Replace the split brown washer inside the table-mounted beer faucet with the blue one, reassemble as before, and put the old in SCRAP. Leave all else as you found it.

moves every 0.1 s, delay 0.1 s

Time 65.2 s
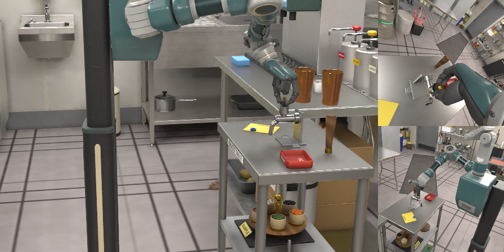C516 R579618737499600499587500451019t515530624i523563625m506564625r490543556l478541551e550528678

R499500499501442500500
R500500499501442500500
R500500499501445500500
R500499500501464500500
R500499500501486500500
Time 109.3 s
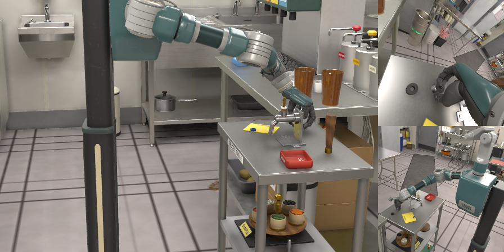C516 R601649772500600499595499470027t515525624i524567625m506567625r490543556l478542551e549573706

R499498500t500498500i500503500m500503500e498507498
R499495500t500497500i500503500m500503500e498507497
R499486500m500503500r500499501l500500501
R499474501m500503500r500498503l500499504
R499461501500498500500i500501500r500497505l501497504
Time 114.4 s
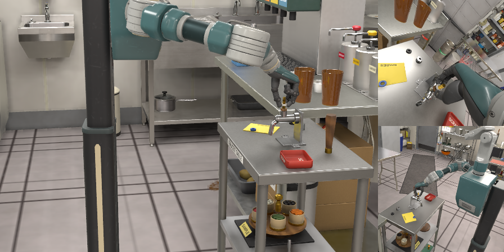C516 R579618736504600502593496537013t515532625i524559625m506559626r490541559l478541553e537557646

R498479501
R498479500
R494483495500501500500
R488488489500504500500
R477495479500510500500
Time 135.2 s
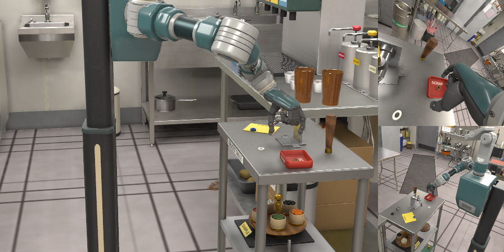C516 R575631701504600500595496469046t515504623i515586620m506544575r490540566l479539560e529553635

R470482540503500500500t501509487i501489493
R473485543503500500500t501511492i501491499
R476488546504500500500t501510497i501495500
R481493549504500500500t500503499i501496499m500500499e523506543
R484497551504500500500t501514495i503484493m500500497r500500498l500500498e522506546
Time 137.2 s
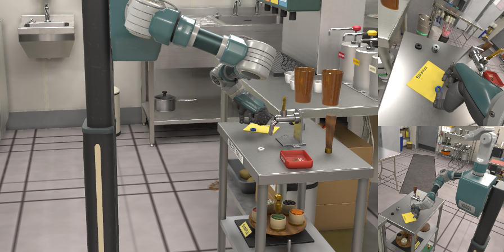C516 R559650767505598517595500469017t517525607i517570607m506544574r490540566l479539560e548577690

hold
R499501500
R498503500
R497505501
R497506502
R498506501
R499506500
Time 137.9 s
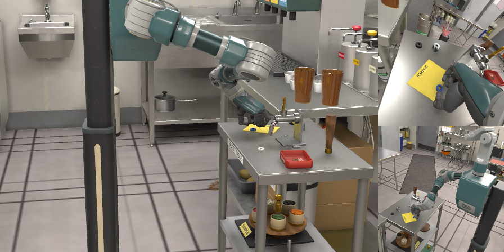C516 R559652767506598517595500469017t517525607i517570607m506544574r490540566l479539560e548578690

R499505500
R499505501
R499504501
R499504501
R499503501
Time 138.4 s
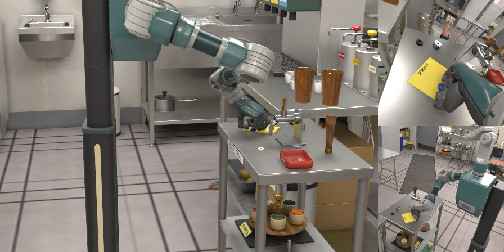C516 R559655767505598517595500469017t517525607i517570607m506544574r490540566l479539560e547579691

R499503501
R499500500
Rt500499500
hold
Rt500499500
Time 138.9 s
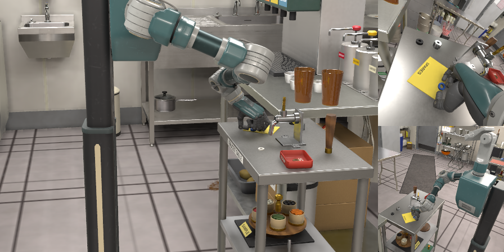C516 R559655767505598517595500469018t517524606i517570607m506544574r490540566l479539560e547579691

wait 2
Rt500503500i500497500
Rt500505500i500495500
hold
Ri500495500
Ri500495500
Rt500502500
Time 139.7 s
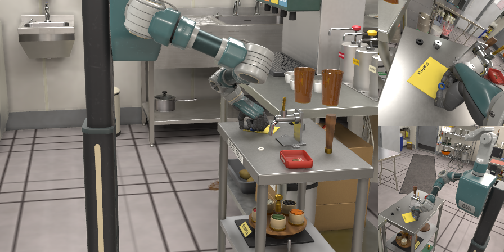C516 R559655767505598517595500469010t517529606i518564608m506544574r490540566l479539560e547579691

Rt501502500i501495500
Rt501503500i501495500
Rt500500499i500499499
R499500501t500503499i500497498m500500497r500501498l500500498
R499498501t500504498r500500497l501500497
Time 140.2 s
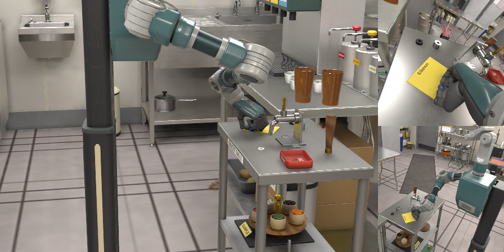C516 R559655766506598517595500469008t518530606i518561608m506544574r490540566l479539560e547579691

R499492501t500505498i501495498m500500497r500500497
R499485501m500500497r500500497l501501497
R499477501500499500500m500500497r500500497
R499468501500497500500t500503499m500500497r500500497l500500498
R500458500500494500500m500500497r500500497l500500498
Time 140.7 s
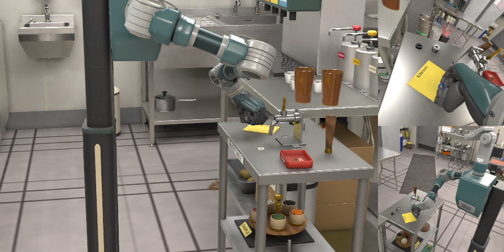C516 R559648767505598517595500470006t518532606i518561608m507544569r490540561l479540555e548576690

R499452500499490500500
R500449500499485500500i501494497m500500497r500501497l500501498
R502450498500482500500
R506452491500479500500m500500497l500501498
R512457482500477500500m500501498r499501498
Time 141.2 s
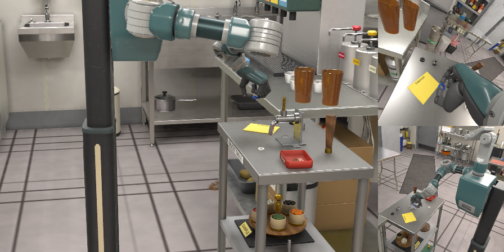C516 R559623766501598517600500493006t518531607i518561608m507544565r490541558l479540553e552559682

R519468472500477500500
R525480465500478500500
R528491461500482501500m500501499r500502499l500501499
R529497460500486500500
R527500462500490500500
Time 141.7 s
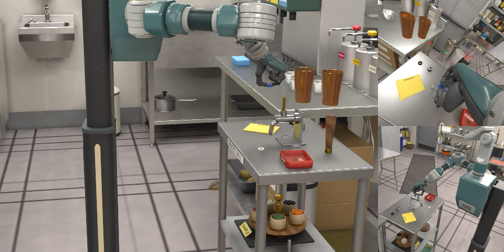C516 R570611748495598516595500530007t518531607i518561608m507545563r490543556l478542551e544545655

R523501467500493500500
R516503477
R509505487
R503504496
R501501499
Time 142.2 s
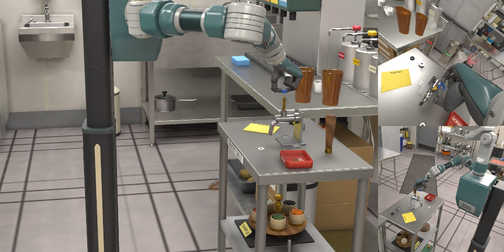C516 R579612734493598516593500538007t518531607i518561608m506546563r490543556l478542551e535544641

hold
hold
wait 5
R499500502
R499500504499500502500
R499501506498500503500
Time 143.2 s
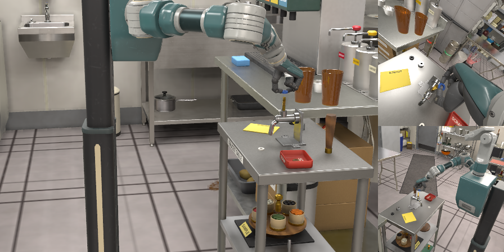C516 R579613734493598516593500538007t518531607i518561608m507546563r490543556l478542551e535544641

R500501507
R499501507
R499503504
R499505502
R499506501
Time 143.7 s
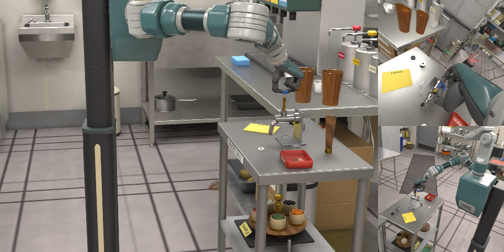C516 R580614737491599514593503538007t518531607i518561608m506546563r490543556l478542551e537543644

R499505501
R498505501
R498505501
R498506501
R499506501
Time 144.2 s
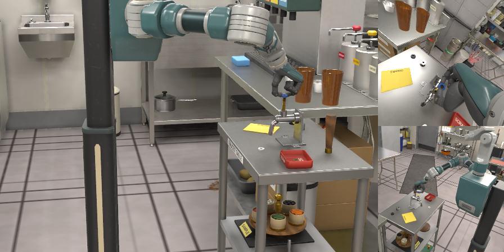C516 R580617737491599514593503538007t518531607i518561608m506546563r490543556l478542551e537545644

R499506501
R499507501t498503498
R499507501
R499508500
R500508500
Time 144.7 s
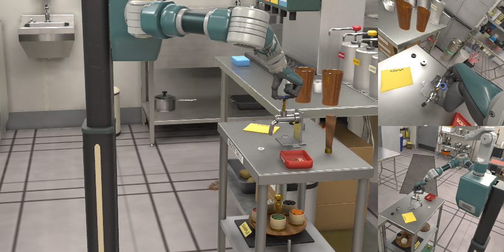C516 R579619737491599515592503538006t517532606i518560607m507546563r490543556l478542551e537547644

R500498501
hold
R500495500
hold
Rt500503498i500497499
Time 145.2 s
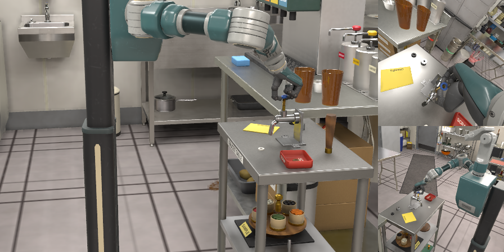C516 R579620737491599514593503538005t517532606i519557606m506546563r490543556l478542551e537547644

Rt500505498i500497500
Rt500503499i500498500
Rt499500500i500500499
Rt500498500i500501499
Rt500497500i500502499
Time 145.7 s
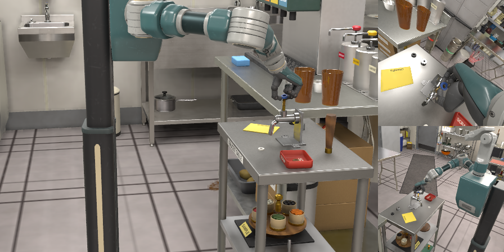C516 R579619737491599514593503538004t517533607i518558607m507546563r490543556l478542551e537547644

Rt500497499i500502499
Rt500497499i500503500
Rt499494500i499508500m500499503r500498502l500499502
Rt500494501i499509501m500499506r500499504l500499503
Rt500497500i499506501r500498507l501498506
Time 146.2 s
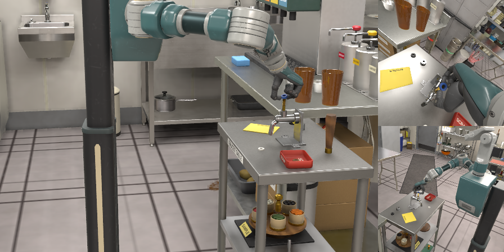C516 R580619737491599515593503538016t517525607i518566607m507545565r490542557l478541552e537547644

Rt500501500m500500506l501499503
Rm500500505r500499503
Rm500499505r500500502l500500502
Rr500500502l500500503
hold
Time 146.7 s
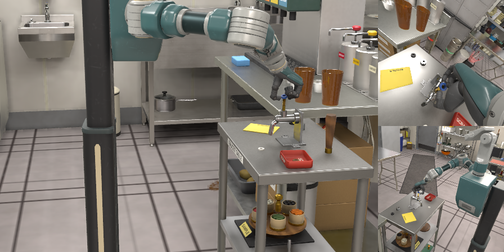C516 R580619737491599514593503538015t517526607i517568607m507544573r490541563l478540557e537547644

Rm500500501r500500502
Rl500500501
hold
Rm499500501r500499501
R498501501l501499501
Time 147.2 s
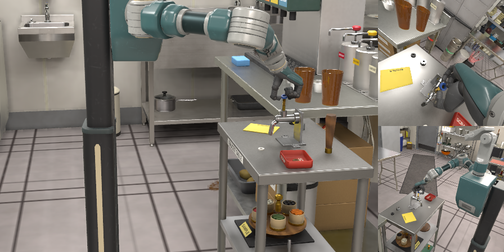C516 R580619737491599515593503538015t517526607i517568607m506544574r490541565l478540559e537547644

hold
Rm500500501
hold
R499499501
R499498501
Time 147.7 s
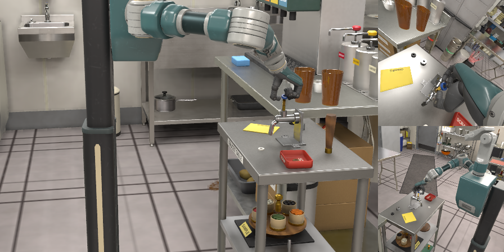C516 R579619737491599514593503538015t517526607i517568607m506543575r490540566l479539560e537547644

R500496500
R499495500501500499500m500500499
R499495500501500498500
R498497500501500498500
R499498500501500498500
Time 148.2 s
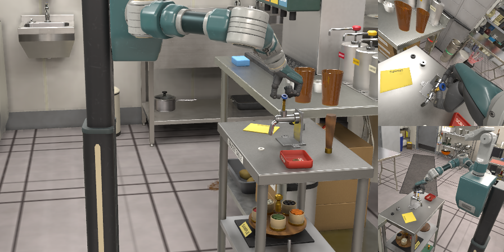C516 R579617736493599516593501538015t517526607i517568608m506543574r490540566l479539560e536547643

hold
hold
hold
R499499500505500501500
R499498499510500503500
R499498498515500504500
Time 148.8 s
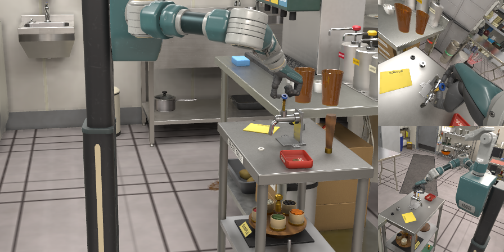C516 R580617736493598521593499538015t517526607i517568608m506543574r490540566l479539560e534548640

R499499498517500505500
R499500499517500505500
R500500500515500504500
R499500501511501503500
R499500501506501502500
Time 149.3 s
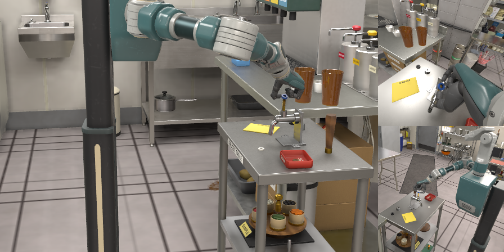C516 R580616736487589545593495537015t517526607i517568608m506543574r490540566l479539560e528552634

R499499501503500500500
hold
R498500501500500500500
hold
Rt501503500i500497500
R498500502t501505500i500495500
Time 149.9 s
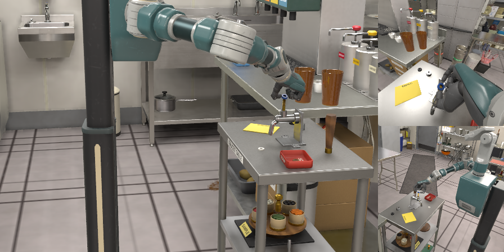C516 R580616736486585550593494536015t517526607i517568608m506543574r490540566l479539560e527554633

R498501502
R498501501i500495500
Ri501495500
Rt500501500i501495500
Rt500502500i500500499
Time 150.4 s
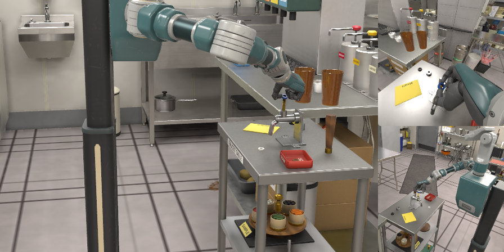C516 R579617736486585550593494536007t518531607i518562608m506543574r490540566l479539560e527554633

Rt500500499i500498499
Rt501505497i501494497m500500498r500501498l500500498
Rt501508495i502489495m500500497r500500497
R499500502497500499500t501509496m500500497l501500497
R498500502493500498500t501510496i502488495m500500497r500500497
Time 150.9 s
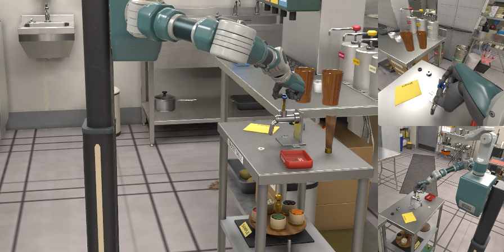C516 R580617736486585550593494536006t518531606i518561608m506543572r490540565l479539558e527554633

R498499503488500497500m500500497r500500497l501501497
R498499503484500495500m500500497r500500497
R498499503482500494500i502488494m500500497r500500497l500500498e514486515
R498499502483500495500m501500497r500500497l500500498
R498499502487500496500
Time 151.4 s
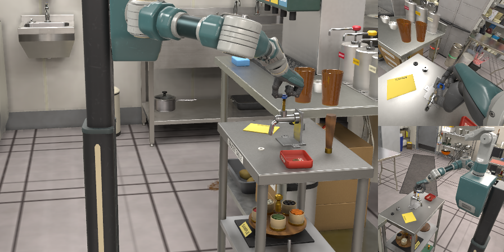C516 R580617736492596527593497537006t518532606i519561609m506543567r490540560l479540554e534549640

R498500502491500497500m500500497r500501498l500501498
R499500501
hold
Rm500501499r499501498l500501499
hold
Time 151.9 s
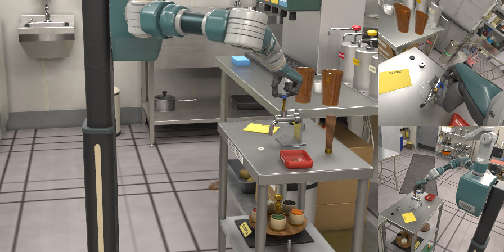C516 R580617736494598517593499537006t518532607i519561609m506544564r490541557l479541552e536547642

R499500501499500501500
R499500501498500504500m500501499r500502499l500501499
R499501501497500506500
R499502501498500505500
R499503501
R499504501
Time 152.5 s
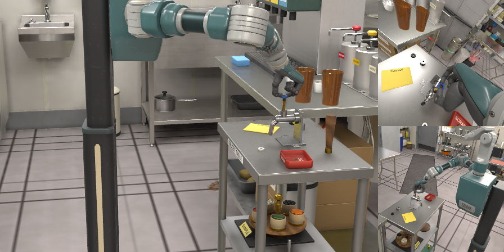C516 R580617736488598514593506537007t518532607i519561609m506545562r490543556l478542551e537545644

R498505501
R498506501
R498506501
hold
hold
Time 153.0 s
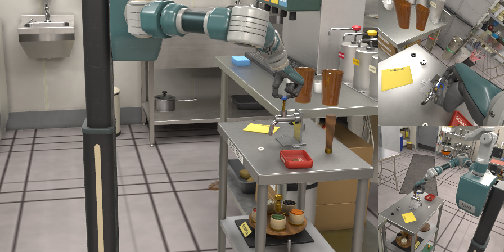C516 R580618736488598514593506537007t519532606i519561609m506545562r490543556l478542551e537546644

hold
R498504501
R498506501
R498509501
R498511501
R498512501
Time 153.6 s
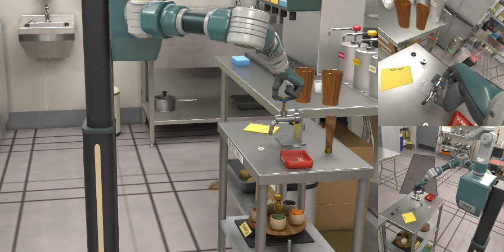C516 R580620736488598514593506537007t519532606i519561609m506545562r490543556l478542551e537547644

R498512501
R498512501
R498512501
R498512501
R498511501
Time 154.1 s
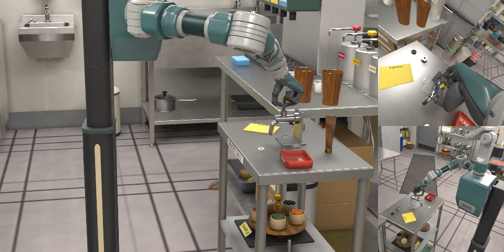C516 R580625736488598514593506537007t519532606i519561609m506545562r490543556l478542551e538551645

R498510501
R498508501
R498506501
R498505501
hold
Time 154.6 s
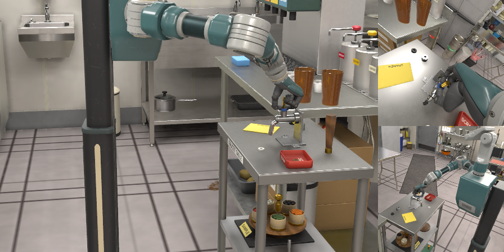C516 R580628736488598514593506537007t519532606i519561608m506545562r490543556l478542551e538552645

R498505501
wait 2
R498503501t500505498i500494497
R498501501t500501500i500499500
R498500501t500499500i500501500
R499498501t500498500i500502500
R498488501t500497500i500502500
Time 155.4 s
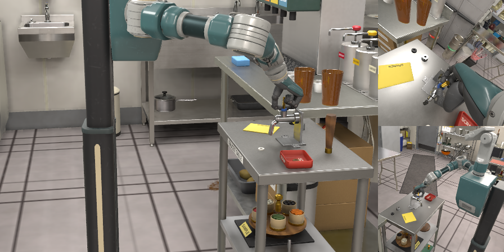C516 R580628736487598514593506537008t518531606i519562609m506545562r490543556l478542551e538552645

R498477501t500496500i500503500
R499469500t499494500i499507500m500499504r500498504l500498503
R497469499t499496500i499506499m500498507r500499504l500499503e496479494
R489476492500501500500m500499508r500498507l501498506
R480485482500505500500i499501499m500500507l500499504
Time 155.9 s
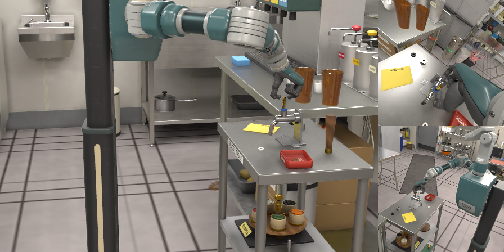C516 R579617736488598514593506537016t518525606i518568608m506544566r490541559l478541553e537545644

R470497471500514499500m500500505r500500504l500500503
R464508465500523498500r500500502l500500502
R465523468499534498500r500500502
R472535475499542498500m500500501
R483546487499546497500r500500502l501500501e518540524
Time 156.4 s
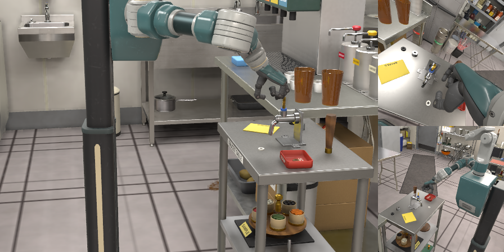C516 R563619721497598517600504499017t517525606i517569607m506543574r490541565l478540558e528552634

R492553496499544497500
R497555501499535498500
R497554502499525499500l500499501
R497543501499514499500
R498530501499506499500
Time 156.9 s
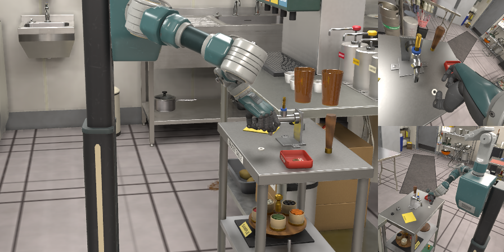C516 R560646719510598515581501441017t517525606i517569607m506543574r490541566l479539559e536574649

R499517501
R499508501
hold
R499500501500500500500
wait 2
R500501501
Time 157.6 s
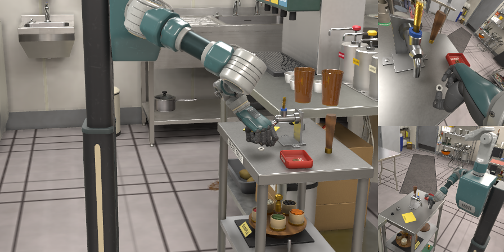C516 R560652718511598514579500439017t517525606i517569607m506543574r490541566l479539560e535576651

R500503501
R499505500
R499505500
R499505500
R499505501
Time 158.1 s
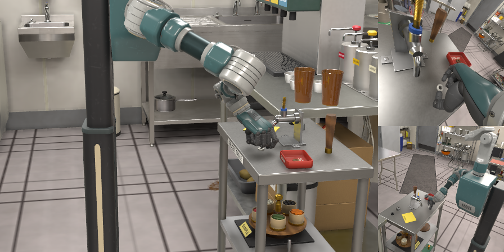C516 R561654718511598514579500439017t517525606i517569607m506543574r490541566l479539560e535577651

R499505501
R499504501
R499503501
R499503501
R499500501
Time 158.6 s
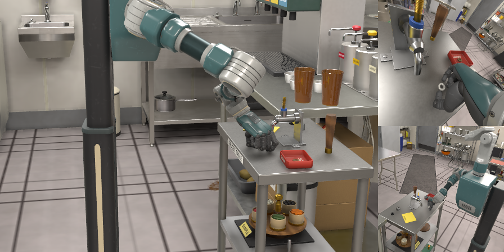C516 R560656718511598514579500439017t517525606i517569607m506543574r490541566l479539560e535578651

hold
hold
Rt499499501
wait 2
Rt500501500i500499500
Rt501505500i501496500
hold
Ri500496500
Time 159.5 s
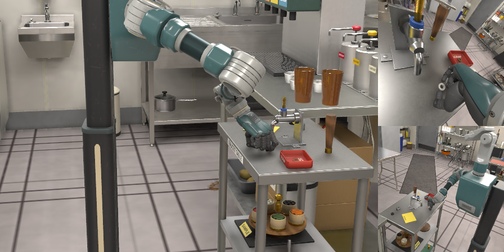C516 R560656718511598514579500439014t517527606i518567607m506543574r490541566l479539560e535578651

Rt500502500i500496500
Ri500496500
Rt500502500i501496500
Rt500503500i501496500
Rt500503500i501496500
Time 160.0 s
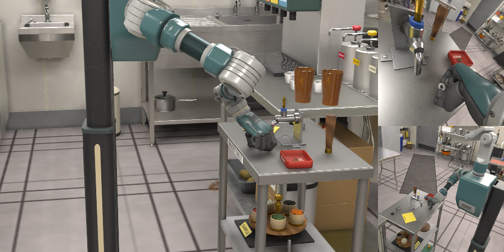C516 R560656718511598514579500439007t518530606i518562607m506543574r490541566l479539560e535578651

Rt500500499i500499500
Rt500502498i500497498m500500498r500500498l500500498
Rm500500497r500500497l501500497
R499499501t500504499i500496498m500500497
R499495501i501495498m500500497r500500497l501501497
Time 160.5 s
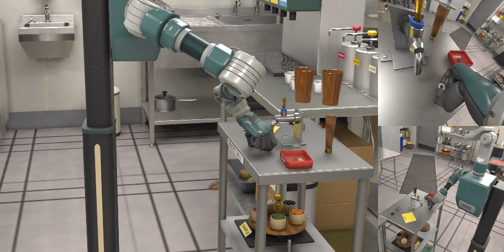C516 R560656718511598514579500439006t518531606i518561608m506543572r490541564l479539557e535578651

R499488501m500500497r500500497
R499479501500498500500t500504498m500500497l500500498
R499471500500496500500m500500497r500500497l500500498
R500462500500490500500
R499454500500482500500m500500497r500500497l500501498
